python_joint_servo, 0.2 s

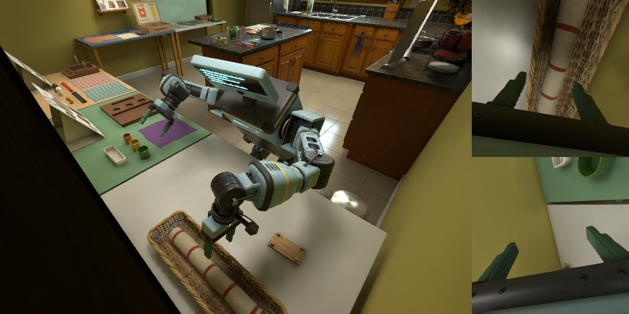R joints 149 62 -86 133 61 -83 -18, 541 -253 202, 83 0 -56, -56 0 -83, 110. L joints 144 39 -95 62 95 -90 -67, 688 345 128, 22 0 -98, 98 0 22, 74. Torso joints 246. Base. Camera 881 608 737, -55 -53 -65, -69 72 -1
right.servo_j([2.607, 1.088, -1.499, 2.327, 1.072, -1.441, -0.306])
right.gripper.move(0.110)
left.servo_j([2.520, 0.682, -1.658, 1.088, 1.650, -1.574, -1.171])
left.gripper.move(0.074)
torso.move(0.246)
base.move(0.000, 0.000, 0.000)

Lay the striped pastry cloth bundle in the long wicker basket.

right.servo_j([2.612, 1.087, -1.496, 2.326, 1.077, -1.444, -0.308])
left.servo_j([2.587, 0.778, -1.651, 1.269, 1.676, -1.636, -1.083])
left.gripper.move(0.085)
torso.move(0.244)
